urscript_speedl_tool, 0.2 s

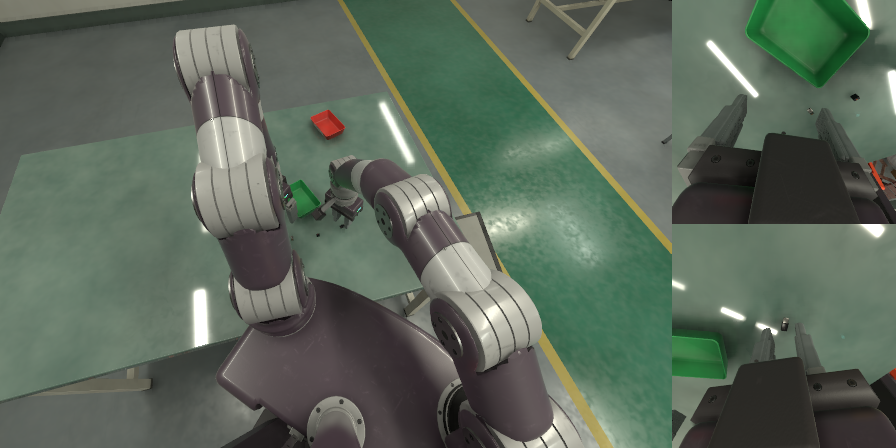R 21 737 419, 0 100 1, 80 1 -61, 30. L -166 704 434, 0 100 0, 86 0 -50, 94. Camera 777, 0 88 48, 100 0 0

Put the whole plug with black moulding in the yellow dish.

speedl(in_tool([0.001, -0.002, 0.017, -0.03, 0.00, 0.69]), a=5) # right
rq_move(174) # right
speedl(in_tool([0.000, 0.000, 0.000, 0.00, 0.00, 0.00]), a=5) # left
rq_move(0) # left
